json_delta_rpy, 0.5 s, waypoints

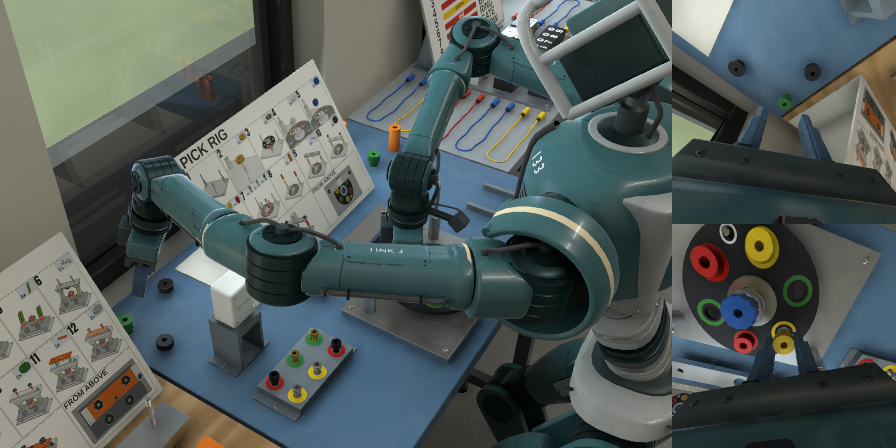R 319 56 871, 0 -1 -100, -50 86 -1, 26. L 645 352 920, 22 15 -96, -53 84 1, 43. Base. Camera -139 934 1780, 44 -64 -63, -83 -56 -1

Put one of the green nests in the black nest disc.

{"right": {"position": {"x": 0.0, "y": -0.1, "z": 0.2}, "grip": 0.13}, "left": {"position": {"x": 37.1, "y": 28.1, "z": -38.0}, "rotation": {"roll": 2.3, "pitch": -4.0, "yaw": -2.2}}, "base": {"forward": -0.1, "left": -0.1, "turn_left": 0.0}}
